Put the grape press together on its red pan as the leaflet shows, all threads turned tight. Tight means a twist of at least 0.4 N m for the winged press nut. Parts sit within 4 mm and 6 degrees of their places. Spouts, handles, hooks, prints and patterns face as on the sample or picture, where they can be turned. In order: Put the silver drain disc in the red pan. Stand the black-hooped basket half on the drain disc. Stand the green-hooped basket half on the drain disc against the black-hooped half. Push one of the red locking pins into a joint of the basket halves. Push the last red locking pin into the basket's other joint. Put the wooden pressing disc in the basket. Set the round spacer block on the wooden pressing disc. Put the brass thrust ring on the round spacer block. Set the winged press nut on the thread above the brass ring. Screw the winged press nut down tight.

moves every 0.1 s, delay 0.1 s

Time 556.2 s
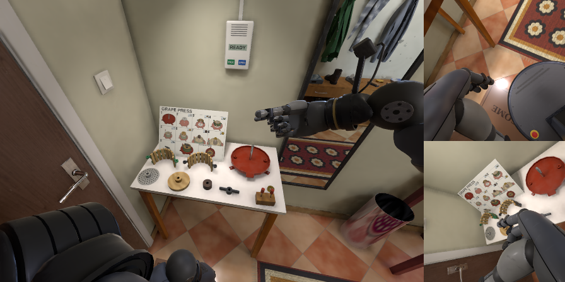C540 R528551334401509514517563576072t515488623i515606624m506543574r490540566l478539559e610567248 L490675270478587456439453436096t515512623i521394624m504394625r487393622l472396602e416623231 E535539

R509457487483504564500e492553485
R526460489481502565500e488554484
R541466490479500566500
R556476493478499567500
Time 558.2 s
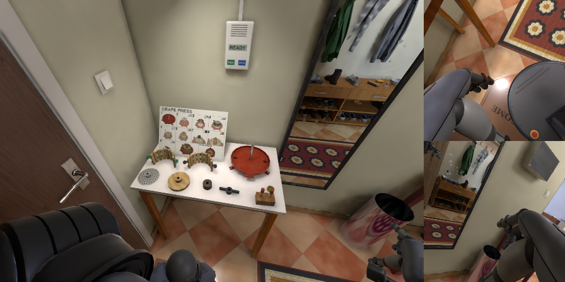C540 R617631289518583552565450557072t515488623i515606624m506543574r490540566l478539559e562636181 L490676270478587456439453436096t515512623i521394624m504394625r487393622l472396602e416623231 E535539

R482540462493508528500e490499487
R482532466493508524500e493498491
R484525471494507519500e496498494
R486519477495505515500
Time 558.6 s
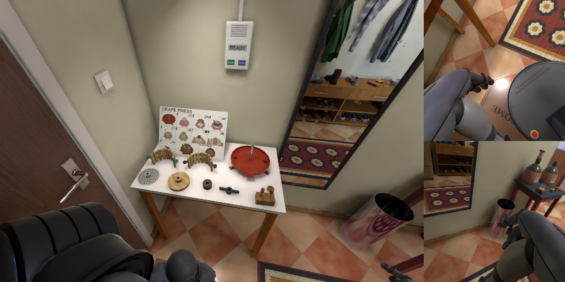C540 R608648273488589544585486550072t515488623i515606624m506543574r490540566l478539559e554635171 L490676270478587456439453436096t515512623i521394624m504394625r487393622l472396602e416623231 E535539

R489514484496504511500
R492508491498502506500 L498502500
R495504497499501503500
hold
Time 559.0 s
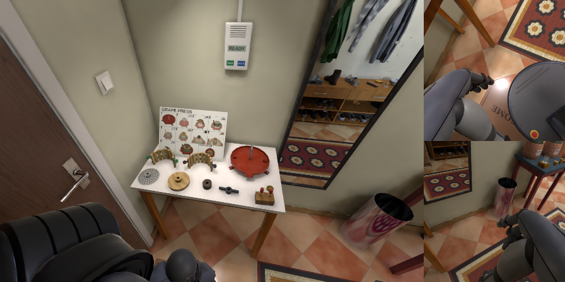C540 R604653268478588541589501546072t515488623i515606624m506543574r490540566l478539559e550634170 L490676271478587456439453436096t515512623i521394624m504394625r487393622l472396602e415623233 E535539

hold
hold
hold
hold
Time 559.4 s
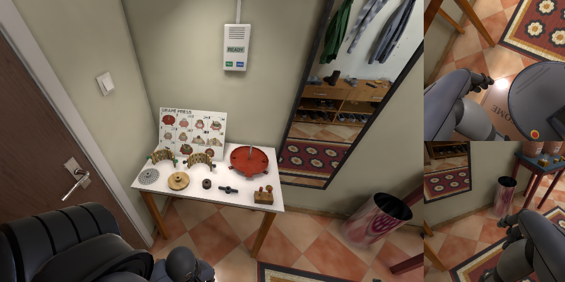C539 R603653271477588541589502546072t515488623i515606624m506543574r490540566l478539559e548635174 L489676274478587456439453436096t515512623i521394624m504394625r487393622l472396602e414623237 E535539

hold
R496501504
R494501505
hold
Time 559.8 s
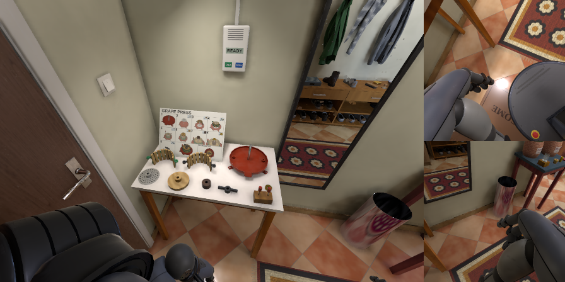C539 R601654273477588541589501546072t515488623i515606624m506543574r490540566l478539559e547635178 L488676276478587456439453436096t515512623i521394624m504394625r487393622l472396602e412624240 E535539

hold
hold
hold
hold
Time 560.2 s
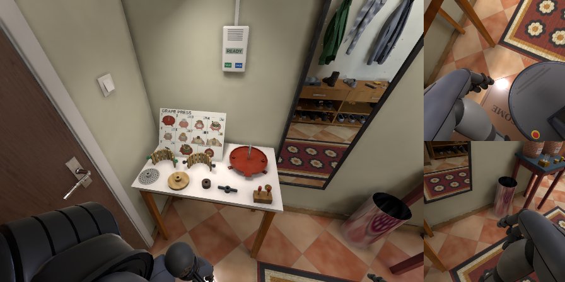C539 R601653274478588541589501546072t515488623i515606624m506543574r490540566l478539559e547636180 L487676277478587456439453436096t515512623i521394624m504394625r487393622l472396602e412624241 E535539

B500500504
B501500510
B502500518
B503500525
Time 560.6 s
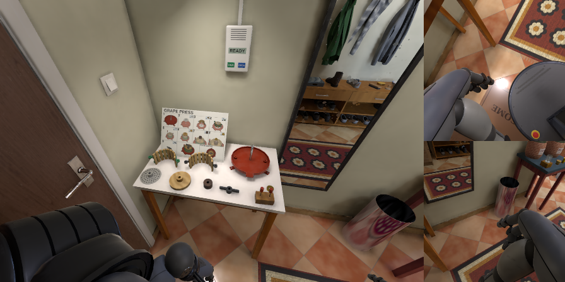C539 R601653274478588541589501546072t515488623i515606624m506543574r490540566l478539559e547636178 L488676276478587456439453436096t515512623i521394624m504394625r487393622l472396602e413624241 E535539

B504500531
R498501501 B504500537
B505500544
B505500550
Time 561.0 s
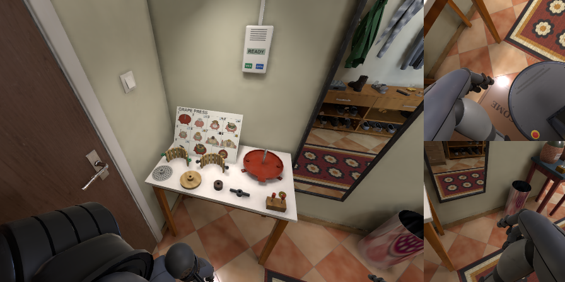C539 R601654274477588541589501546072t515488623i515606624m506543574r490540566l478539559e546636177 L488676276478587456439453436096t515512623i521394624m504394625r487393622l472396602e413624241 E535539

B506500555
R497501502 L497502501 B507500560
B507500565
B507501569
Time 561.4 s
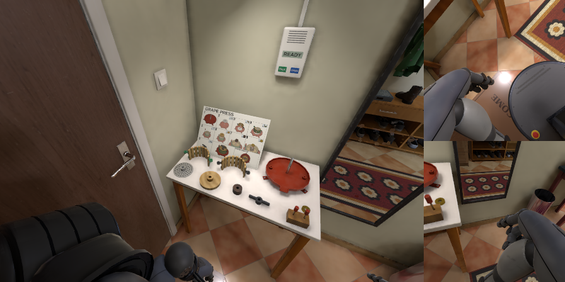C539 R600654275477588541589501546072t515488623i515606624m506543574r490540566l478539559e545636179 L487676277478587456439453436096t515512623i521394624m504394625r487393622l472396602e412624244 E535539

R497501503 B508501573
B509501576
B509501578
B509501581
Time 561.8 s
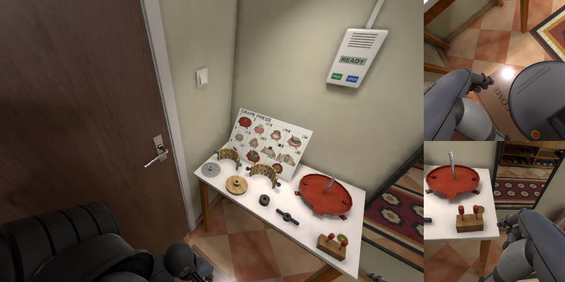C539 R600653275478588541589501546072t515488623i515606624m506543574r490540566l478539559e545636179 L487676277479587456439453436096t515512623i521394624m504394625r487393622l472396602e412624243 E535539

B509501583
B509501584
B510501584
R498502501500499500500 B510501584
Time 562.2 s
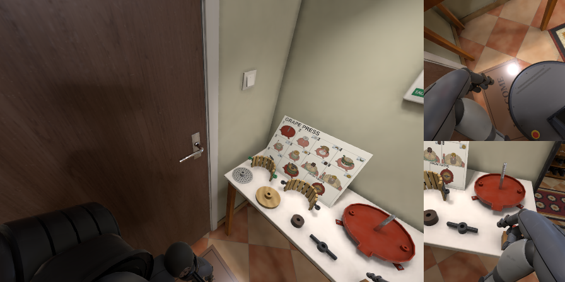C539 R600653275478588541589501546072t515488623i515606624m506543574r490540566l478539559e545636178 L487676277479587456439453436096t515512623i521394624m504394625r487393622l472396602e412624243 E535539

B509501584
B509501583
B509501581
B509501579
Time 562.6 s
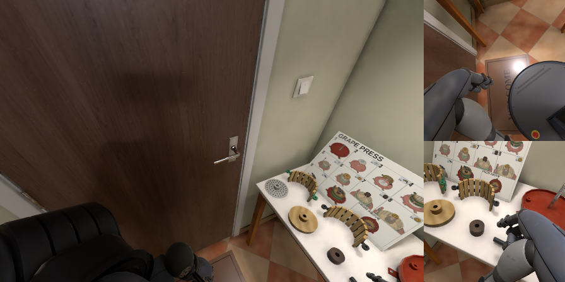C539 R600654275477588541588501547072t515488623i515606624m506543574r490540566l478539559e545636178 L487676277479587456439453436096t515512623i521394624m504394625r487393622l472396602e412624243 E535539

B508501576
R499501501 B508501573
B507501569
B507501567
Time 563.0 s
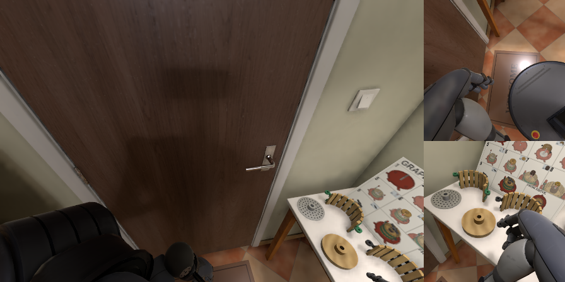C539 R602653275477588541588501547072t515488623i515606624m506543574r490540566l478539559e549636179 L489676277479587456439453436096t515512623i521394624m504394625r487393622l472396602e415624244 E535539

B507501561
B507501554
B506500548
B504500543
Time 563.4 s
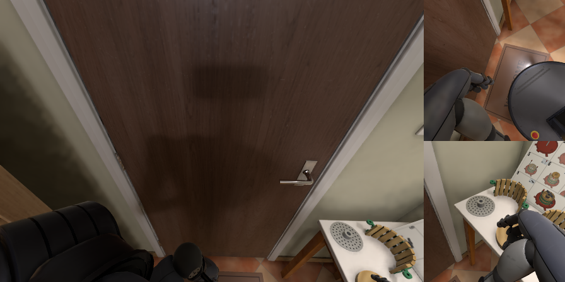C539 R608654274477588541588502547072t515488623i515606624m506543574r490540566l478539559e556636178 L495676276478587456439452436096t515512623i521394624m504394625r487393622l472396602e424627242 E535539

B503500538
R494499503 B503500532
B503500525
L505501500 B502500518
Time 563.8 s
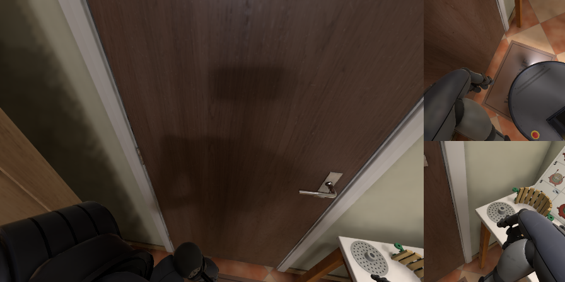C539 R609653274478589541588501547072t515488623i515606624m506543574r490540566l478539559e561636178 L496677276479587456439453436096t515512623i521394624m504394625r487393622l472396602e427627242 E535539

R503502499500501500500 B501500511
B501500505
B509500501
B524500500
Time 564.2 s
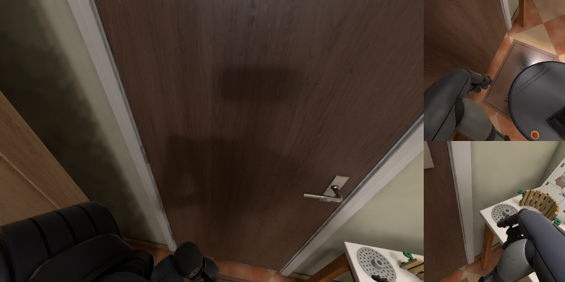C539 R609653274478589541589501546072t515488623i515606624m506543574r490540566l478539559e559636180 L496676277479587456439453436096t515512623i521394624m504394625r487393622l472396602e426627242 E535539

B540500499
B548500498
B548500498
B539500499
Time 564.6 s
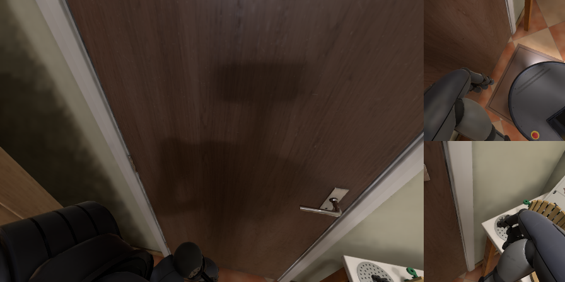C539 R608654274478588541589501546072t515488623i515606624m506543574r490540566l478539559e556636177 L495676277478587456439453436096t515512623i521394624m504394625r487393622l472396602e423627239 E535539

R498500498 B523500499
B508500497
B502500490
B503500479
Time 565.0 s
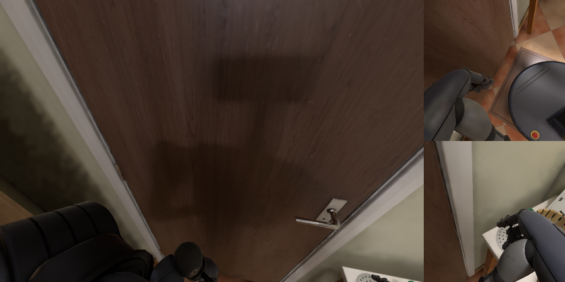C539 R609654274478589541589501546072t515488623i515606624m506543574r490540566l478539559e559636180 L495676277478587456439453436096t515512623i521394624m504394625r487393622l472396602e425627241 E535539

R502502502 B507500467
R503503503 B511499455
L503502502 B514499444
R501502500 B516499436
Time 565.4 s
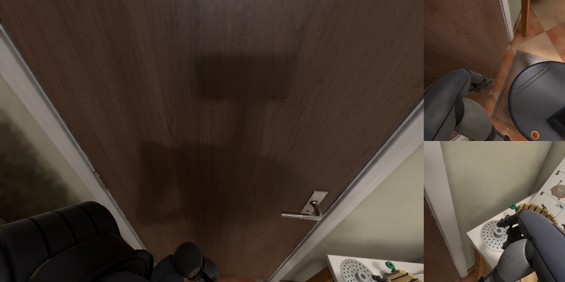C539 R609653274478589541589501546072t515488623i515606624m506543574r490540566l478539559e559636180 L495676277479587456439453436096t515512623i521394624m504394625r487393622l472396602e425627239 E535539

L501501500 B517499431
B519499423
R493499499 B519499421
B518499421
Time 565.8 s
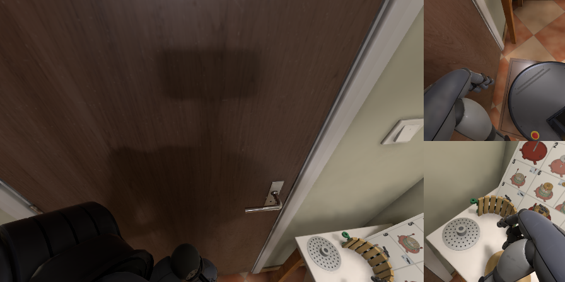C539 R605654273477588541589501546072t515488623i515606624m506543574r490540566l478539559e553636178 L492677276478587456440452436096t515512623i521394624m504394625r487393622l472396602e418626237 E535539

B518499423
B517499427
B516499432
B514499439
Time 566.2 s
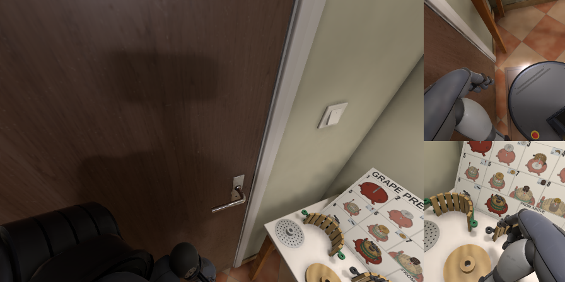C539 R604654274478588541589501546072t515488623i515606624m506543574r490540566l478539559e552636181 L491677278478587456439453436096t515512623i521394624m504394625r487393622l472396602e417626240 E535539

B512499449
B510500460
B507500472
R500502504 B504500483
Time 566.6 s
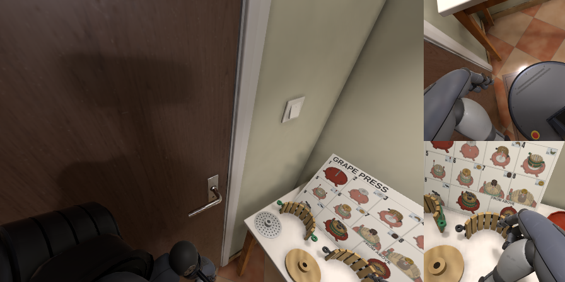C539 R604654276478588541589501546072t515488623i515606624m506543574r490540566l478539559e551637183 L491677279479587456439453436096t515512623i521394624m504394625r487393622l472396602e418627245 E535539

L498502502
R498501503
hold
hold
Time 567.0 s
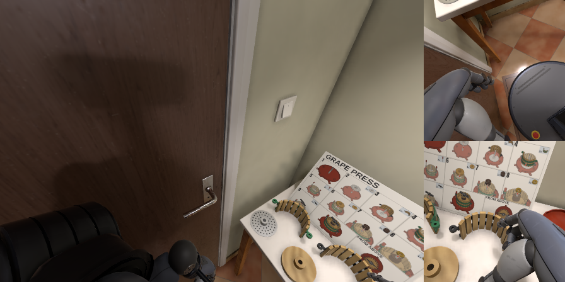C539 R604654277478588541589501546072t515488623i515606624m506543574r490540566l478539559e552637184 L490677279479587456439453436096t515512623i521394624m504394625r487393622l472396602e418627245 E535539

hold
hold
L499503502
hold
